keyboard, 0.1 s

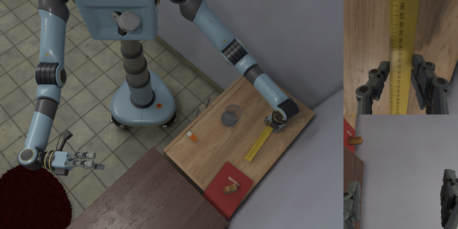R -235 809 156, 100 1 -8, 1 -100 0, 104. L 485 1077 391, 13 99 7, 78 -6 -62, 34. Camera 1139, 1 92 38, 100 -1 0

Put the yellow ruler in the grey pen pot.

R> d1 L> a2 r10 i1 e3 l2 x5
